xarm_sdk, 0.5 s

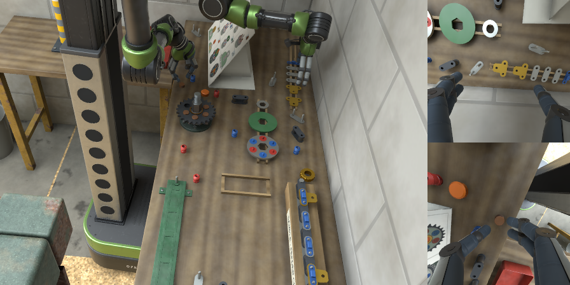R 141 200 874, 0 0 -100, -89 -46 0, 27, tips 0 -22 146, 12 22 147, -12 22 147. L 582 183 988, -1 0 -100, -4 100 0, 122, tips 0 70 145, 12 -69 146, -12 -69 147. Base. Camera 341 -1113 1894, -2 69 -72, 99 12 8
right.set_servo_cartesian([141.3, 199.7, 874.4, 179.9, -0.1, -62.5])
right.set_gripper_position(182)
right.move_thumb(0.0, -22.3, 145.7)
right.move_index(11.5, 21.7, 147.0)
right.move_middle(-11.5, 21.7, 147.0)
left.set_servo_cartesian([582.3, 182.5, 987.7, 179.8, -0.4, -177.5])
left.set_gripper_position(820)
left.move_thumb(0.0, 69.9, 145.3)
left.move_index(11.5, -68.9, 146.4)
left.move_middle(-11.5, -68.9, 146.5)
base.move(0.0, 0.0, 0.0)

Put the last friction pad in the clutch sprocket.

right.set_servo_cartesian([141.8, 199.1, 875.1, 179.9, 0.0, -62.5])
right.set_gripper_position(180)
right.move_thumb(0.0, -22.4, 145.7)
right.move_index(11.5, 21.8, 147.0)
right.move_middle(-11.5, 21.8, 146.9)
left.set_servo_cartesian([562.4, 68.3, 922.6, 186.7, 4.0, -138.8])
left.set_gripper_position(822)
left.move_thumb(0.0, 70.1, 145.1)
left.move_index(11.5, -69.2, 146.7)
left.move_middle(-11.5, -69.4, 146.2)
base.move(0.0, 0.1, 0.0)
